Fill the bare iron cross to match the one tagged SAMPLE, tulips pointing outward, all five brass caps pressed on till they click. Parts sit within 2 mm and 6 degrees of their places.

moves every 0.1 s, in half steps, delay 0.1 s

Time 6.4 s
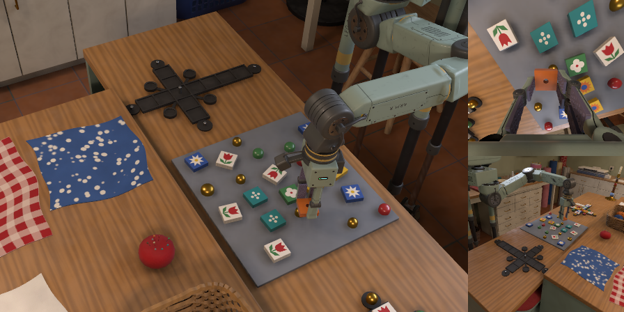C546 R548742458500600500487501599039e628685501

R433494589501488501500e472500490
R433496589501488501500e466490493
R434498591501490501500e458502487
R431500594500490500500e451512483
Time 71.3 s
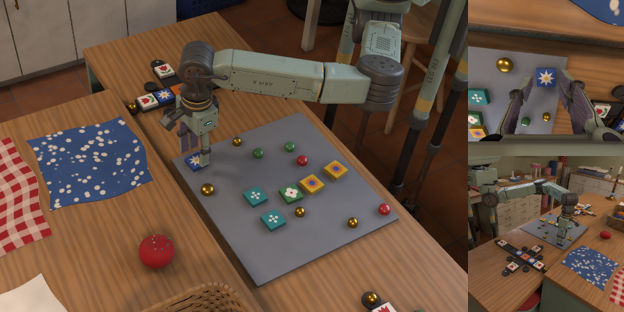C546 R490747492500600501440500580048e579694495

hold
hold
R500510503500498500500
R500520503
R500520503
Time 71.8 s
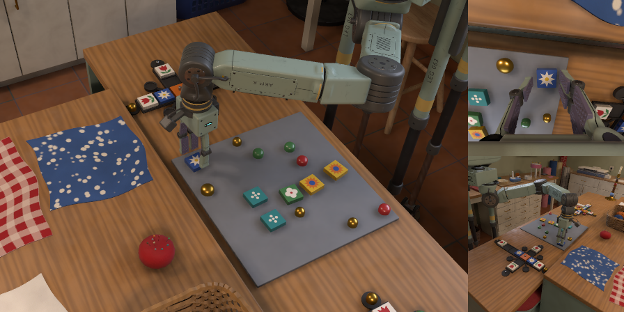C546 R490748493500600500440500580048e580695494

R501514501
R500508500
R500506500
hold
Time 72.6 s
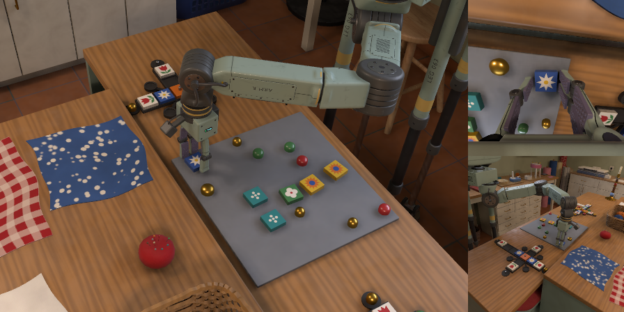C546 R490751493500600500440500580046e580696494

R500500500500500500460
R500500500500500500490
R500500500500500500490
R500500500500500500490
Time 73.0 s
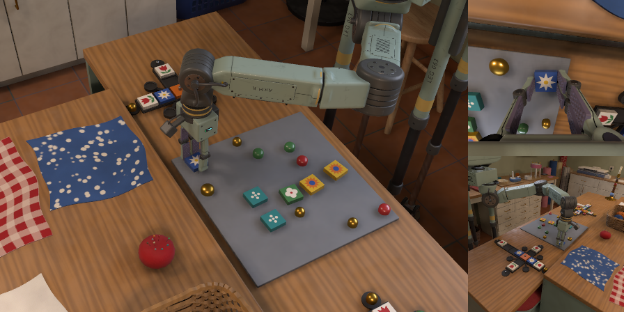C546 R490751493500600500440500580039e580696494

hold
hold
hold
R501480507
R504462519
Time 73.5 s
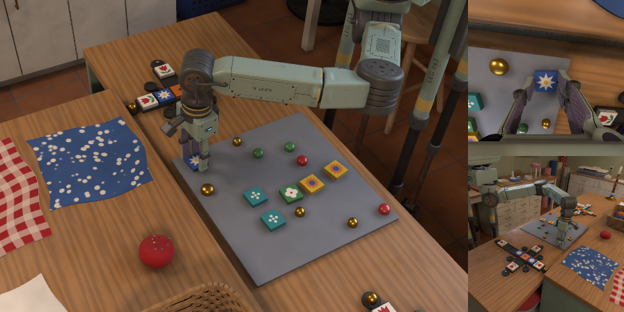C546 R490751493500600500440500580039e580696494

R511456550500502500500
R517466583500504500500e508482503
R519476603
R521486608501504499500
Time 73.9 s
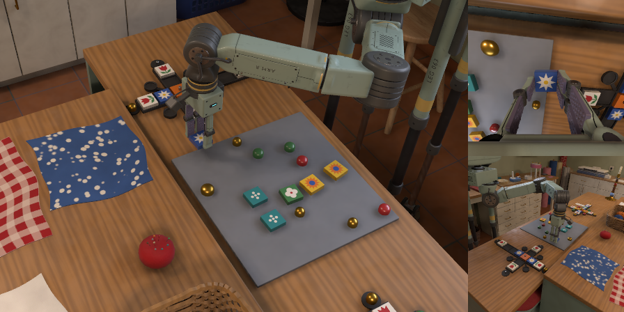C546 R492743506499600500441500581039e582692495

R523492610501504499500
R521496608501504499500
R521498608501504499500
R521500611501506499500
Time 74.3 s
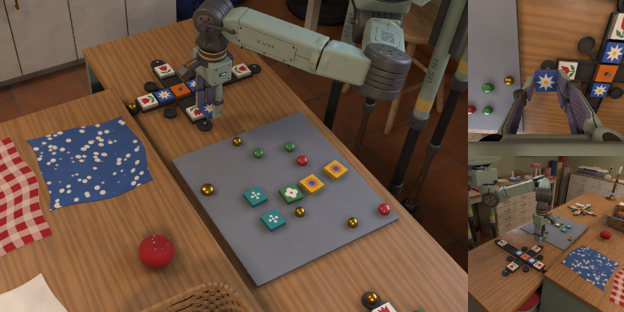C546 R497741529500600499443500583039e581688496

R521502608
R521504608503504500500
R522508603501504501500
R519512600501504499500e449516509
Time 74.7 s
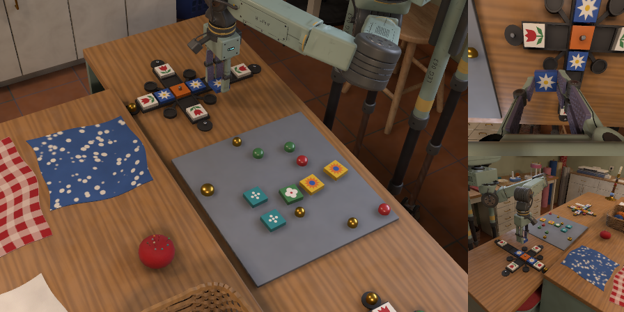C546 R502742553500600500446500584039e575684499

R515514584501504499500e443534506
R513520567e453526508
R508524541
R503524521
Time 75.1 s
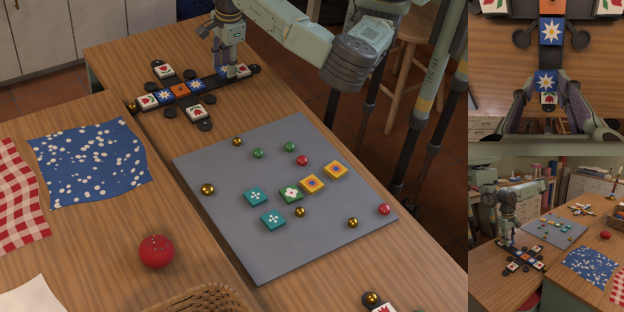C546 R505746570500600500448500586039e565687501

R501514507
hold
hold
R500508500500502500500
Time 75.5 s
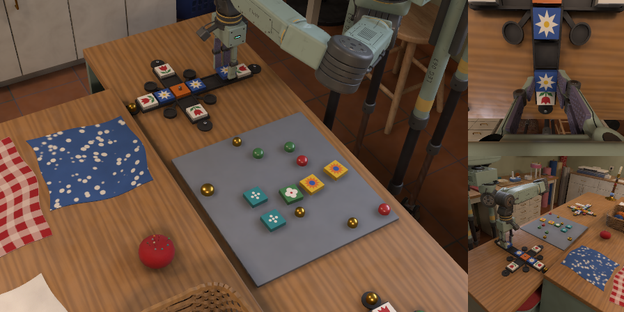C546 R505748571500600500448500585039e563688502

R500514500
R500514500
R501512501
R503510500
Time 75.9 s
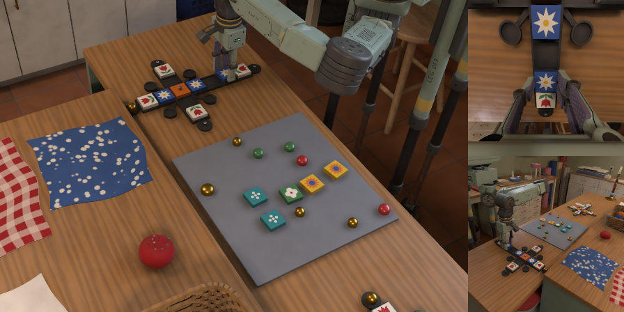C546 R505751571500600500449500586039e563689501

R501506499500500500510
R499502499500500500509
hold
hold
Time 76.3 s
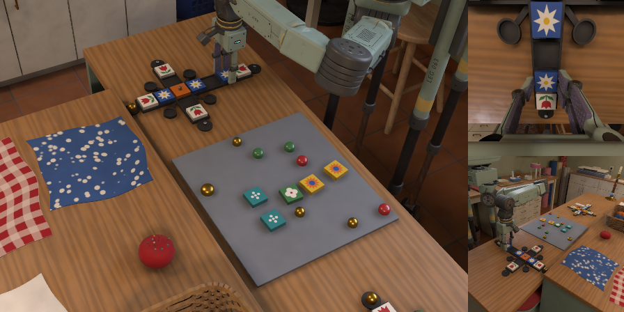C546 R505752571500600500449500586046e563690501

hold
hold
R504480496500502500500
R510462488500506500500
R530462464500518500500
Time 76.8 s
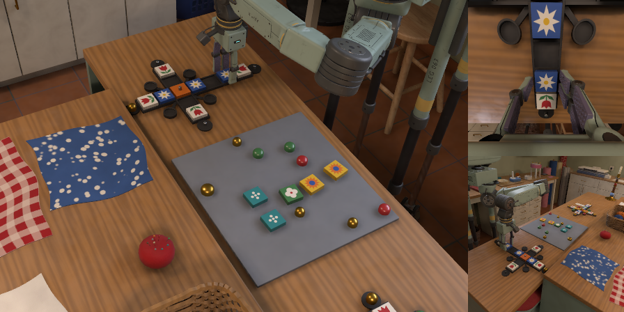C546 R506750571500600500449500586048e563689501

R546472441500530500500
R557482426500536500500e593530462
R558490424500536500500e593540468
R558494424500536500500e594540475
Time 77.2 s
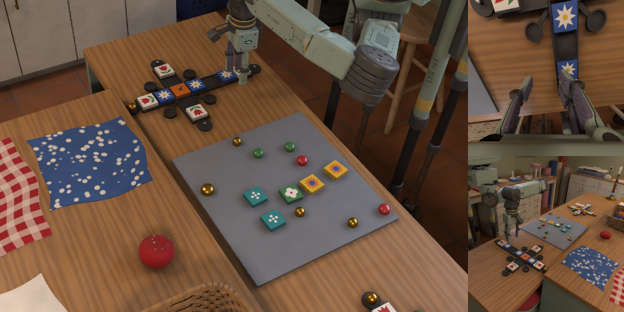C546 R514744560499600500467500594048e578691496

R558496424499536499500e601518485
R559498426499536499500e603506497
R559500426499536499500e609498505
R558500424499536499500e609498511
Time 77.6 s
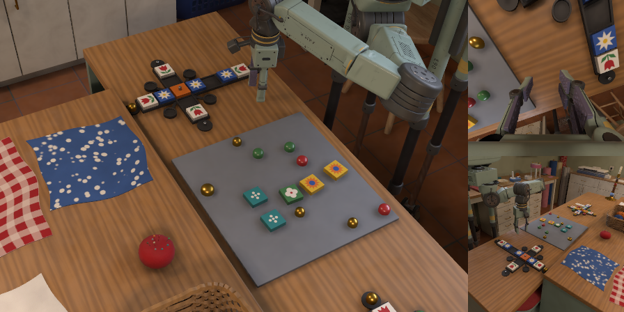C546 R527743543499600500493500600048e600697492

R558500424499536499500e605494520
R558500427499538499500e598500523
R559500426499538499500e594498530
R559500423500538500500e586502534
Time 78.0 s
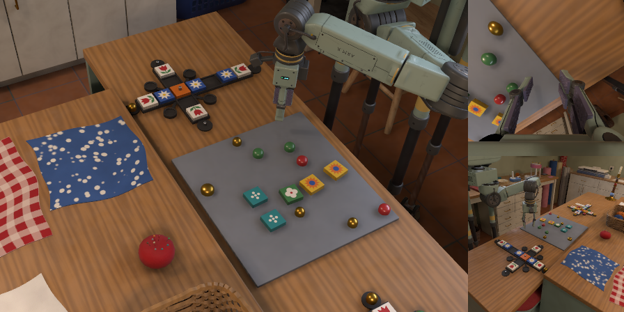C546 R540743527499600500521500598048e624697496

R558500424500536500500e581498537
R557502426499536499500e571492538
R558502424499538499500e565488541
R558502424499538499500e558492539
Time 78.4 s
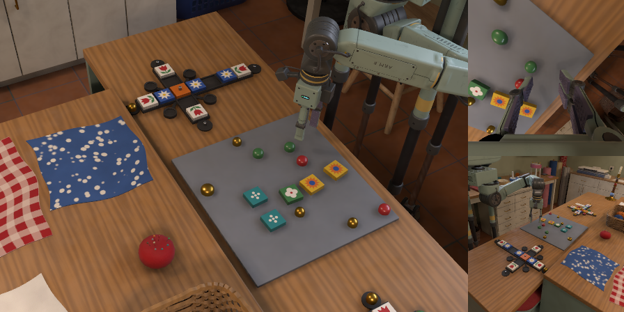C546 R553743511499600500546500589048e642697504

R558504427499536499500e547510530
R549508438499530499500e536510524
R540510446500526500500e529492525
R525512466500518500500e519490518
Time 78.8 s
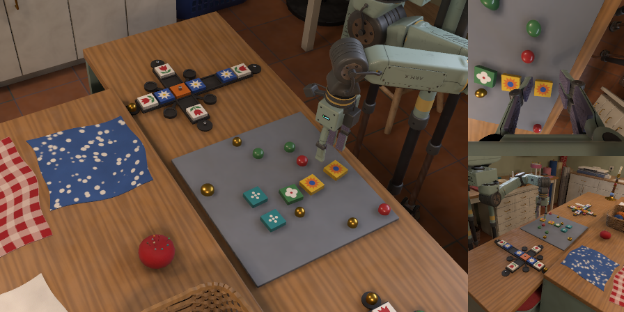C546 R565744496500600500567500574048e653698511

R515516481499510499500
R506512495497504500500
R501504499
hold
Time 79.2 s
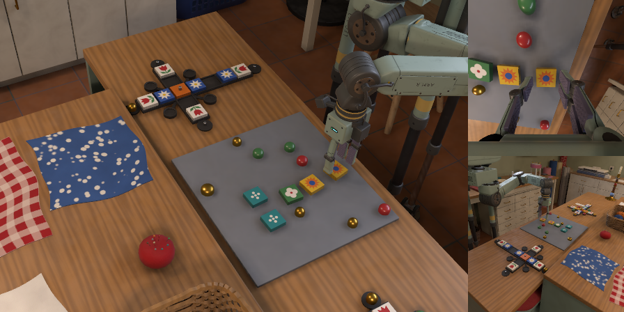C546 R569747490500600500574500567048e656697513

hold
R500510500
R500520500
R500520500
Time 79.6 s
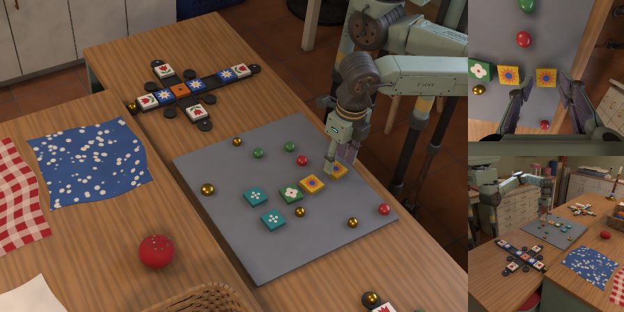C546 R569748490500600500574500567048e656699513

R500514500
R500508500
R500504500
R500502500
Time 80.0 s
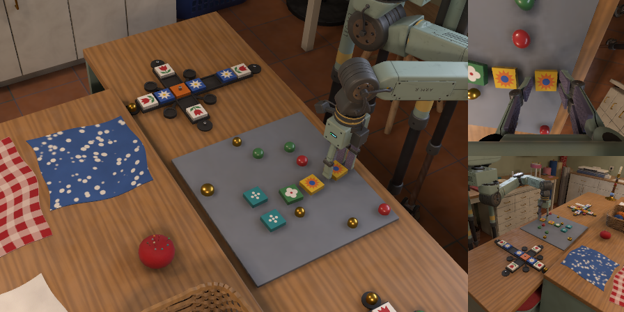C546 R569751490500600500574500567048e656699513

R500500500500502500460
R500500500500502500460
R500500500500500500460
R500500500500500500460
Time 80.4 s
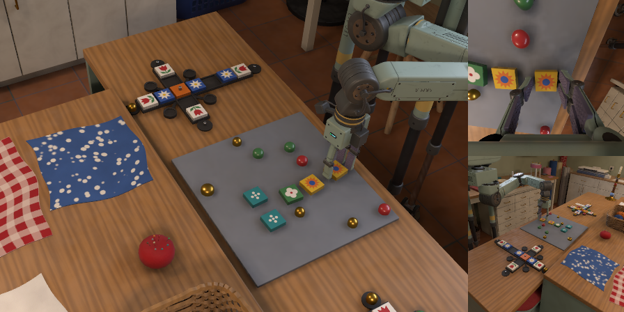C546 R569751490500600500574500567044e656700513

R500500500500500500490
R500500500500500500490
R500500500500500500490
hold
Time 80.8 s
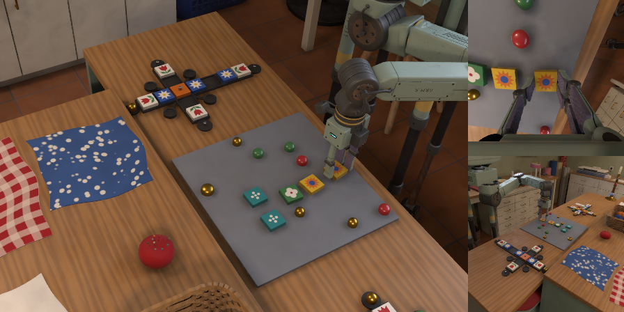C546 R569751490500600500574500567039e656700513

hold
hold
R497480503
R488460508
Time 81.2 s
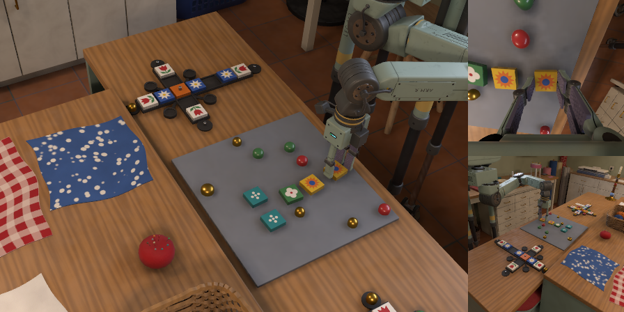C546 R569751491500600500574500567039e656700513

R459458524500502500500
R430468543501504499500
R413480553501506499500
R407486559500506500500
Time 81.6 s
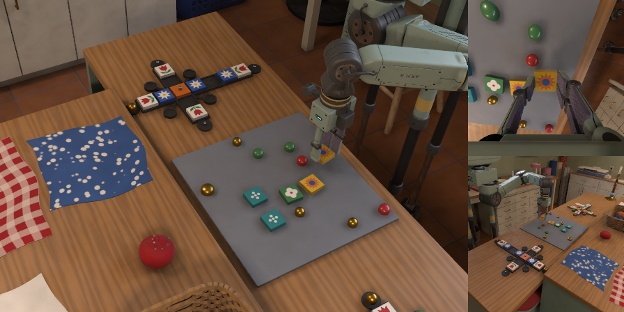C546 R558743497501600500576499565039e649694509

R407492559500506503500
R406496557500506503500
R406498557501506501500
R406500560500506500500
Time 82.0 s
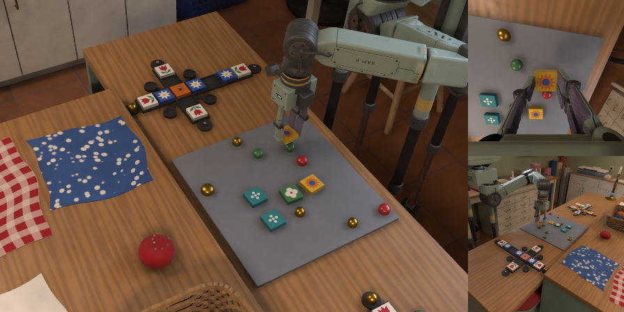C546 R538741509500600500579500562039e630688501

R406500560500506500500
R407500556501506501500
R406500557500506503500
R409500557500506503500e391516492
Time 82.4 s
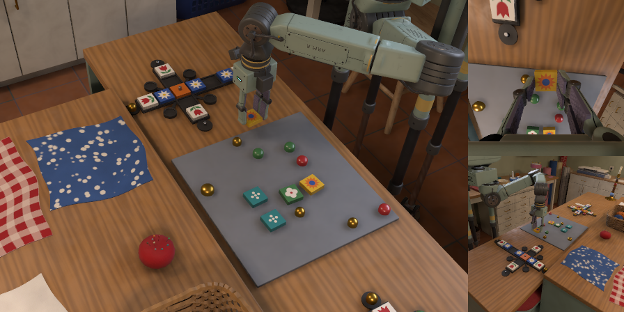C546 R518741522501600500581499558039e607684496

R407502559500506503500e385526497
R407506556501506501500
R410508556500506500500
R416510553499506501500
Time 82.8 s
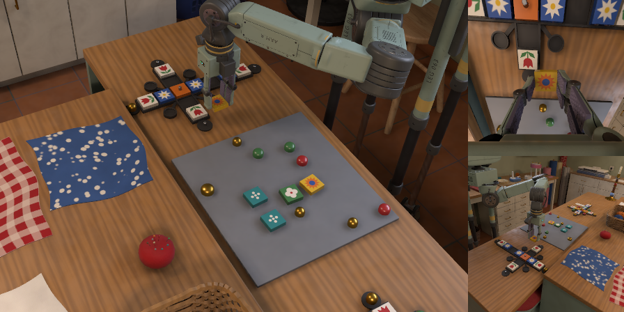C546 R498742535501600500584499555039e582687496

R429514544500506503500
R444518533
R464524520
R484524509499502501500
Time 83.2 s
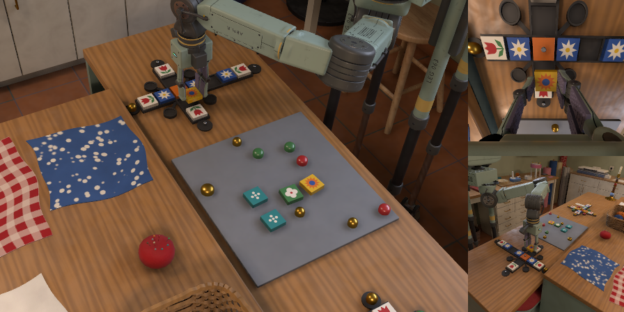C546 R483746544500600500585500552039e564688502

R494516503
hold
R501500499
hold
